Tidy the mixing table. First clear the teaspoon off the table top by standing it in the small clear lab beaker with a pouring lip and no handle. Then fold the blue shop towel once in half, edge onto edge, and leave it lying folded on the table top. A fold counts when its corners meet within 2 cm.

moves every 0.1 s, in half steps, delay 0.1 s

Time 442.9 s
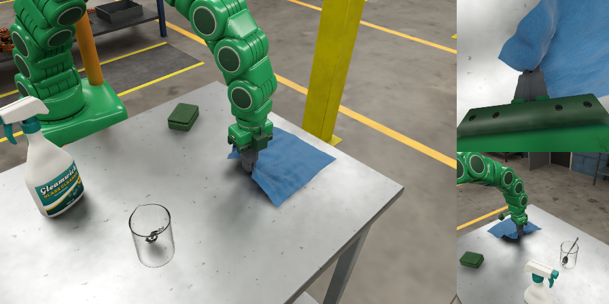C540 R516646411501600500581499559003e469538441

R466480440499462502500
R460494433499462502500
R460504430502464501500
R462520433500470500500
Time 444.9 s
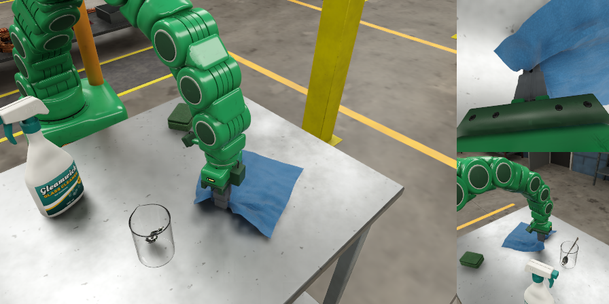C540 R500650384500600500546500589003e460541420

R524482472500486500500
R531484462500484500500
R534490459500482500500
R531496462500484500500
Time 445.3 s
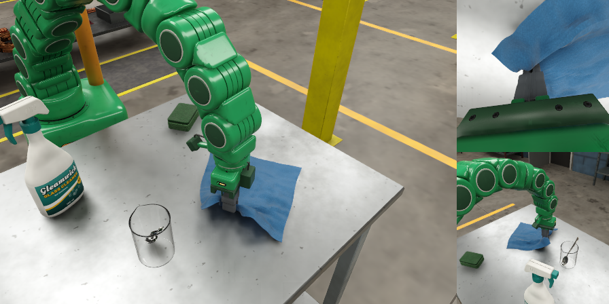C540 R506646376500600500535500594003e462544414

R524498472500488500500
R513500484500492500500
hold
hold
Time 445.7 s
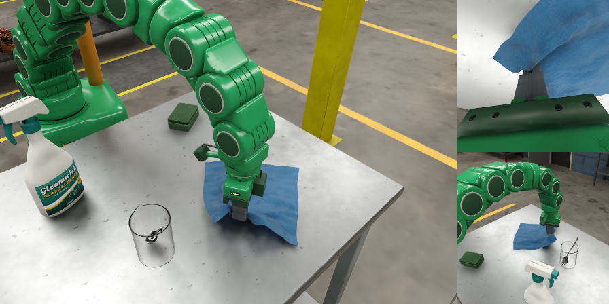C540 R509646372500600500529500596003e464547411

hold
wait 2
R500500500500500500540
R500500500500500500540
R500498500500500500539
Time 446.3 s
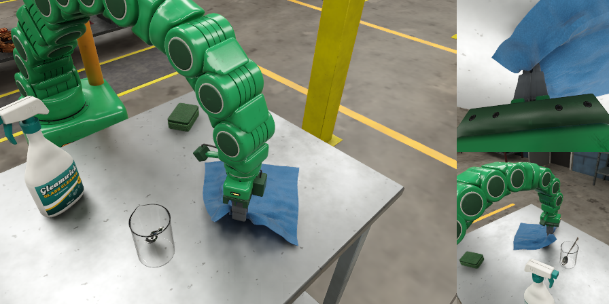C540 R509646372500600500529500596017e464547411

hold
R500500500
hold
R500498500
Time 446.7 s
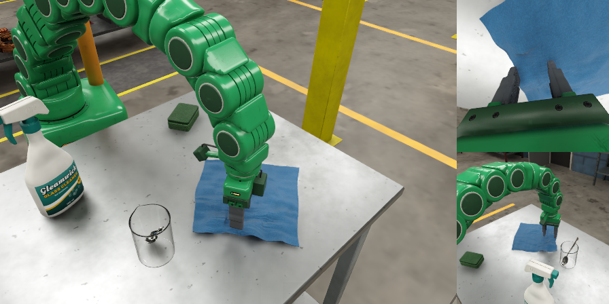C540 R509646372500600500529500596049e464547411

R496490494500494500500
R490482488500490500500
R486478484500486500500
R486476484500484500500
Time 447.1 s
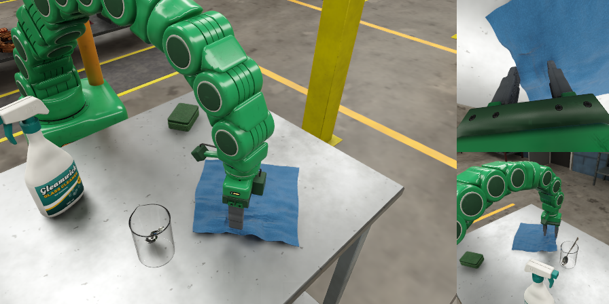C540 R508644371500600500524500597049e462545410

R488480485500486500500
R490484488500490500500
hold
hold
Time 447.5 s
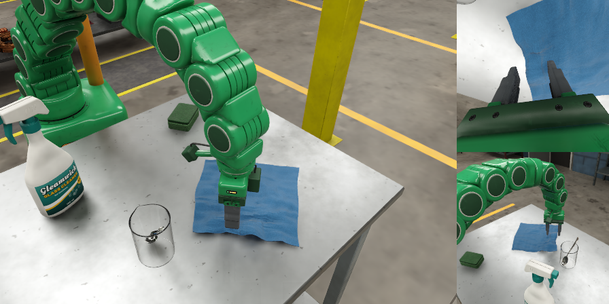C540 R506640368500600500515500599049e460544409

hold
hold
R500520500501502498500
R500540500503504499500
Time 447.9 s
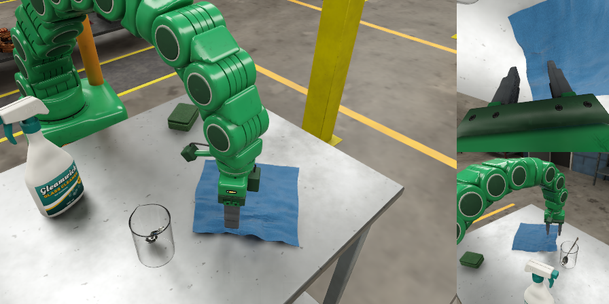C540 R506641368500600500515500599049e461544409

R499548502
R501544503502502501500
R502532501501502498500
R501518498
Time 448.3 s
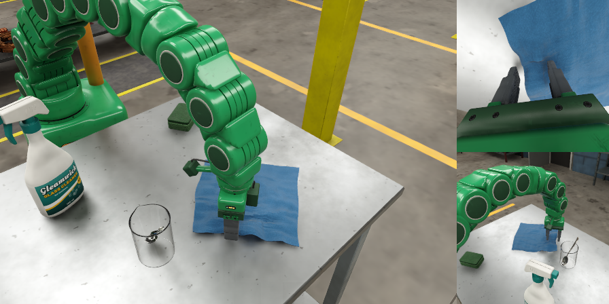C540 R506651368500600502517498598049e462550406

R501508498
R500502500
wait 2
R500500500500500500460
R500500500500500500460
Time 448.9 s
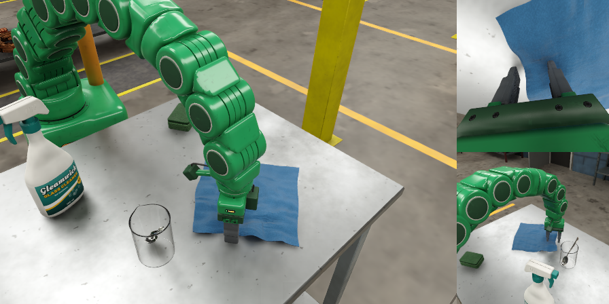C540 R506652368501600502517498598048e462551406

R500500500500500500460
R500500500500500500490
R500500500500500500493
R500500500500500500491
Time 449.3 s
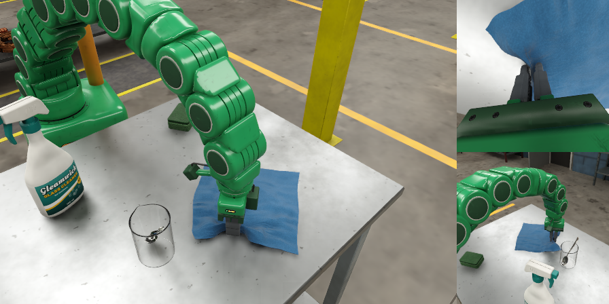C540 R506652368501600502517498598018e462551406

R500500500500500500492
R498500499500500500495
hold
hold
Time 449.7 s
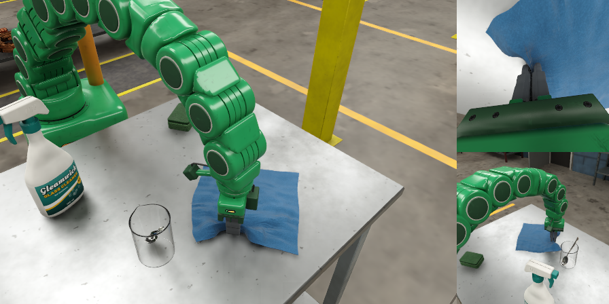C540 R506652368501600502517498598003e462550406

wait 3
R499502502
hold
hold
R500502500
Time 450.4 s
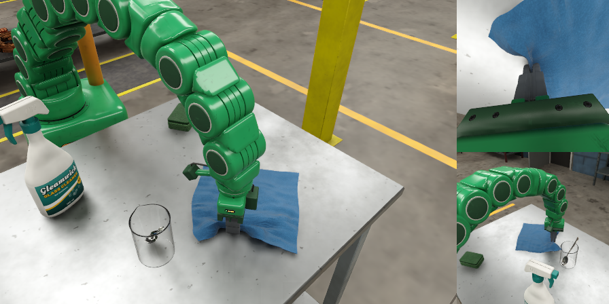C540 R506652368501600502517498598003e462550406

hold
R499500502497500501500
R500496504489500503500
R501492507480500503500
R500484513468500506500
R500478518458500508500
